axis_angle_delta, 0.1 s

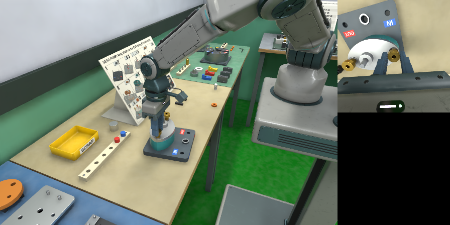R 464 274 99, 0 0 -100, -1 100 0, 27. Base. Camera 177 831 550, 34 -78 -52, -92 -40 0

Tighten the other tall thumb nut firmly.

position: 0.0 -0.1 0.0; rotation: -0.03 0.00 -1.00 0.7; gripper: 1.8
base: 0.0 0.0 0.0
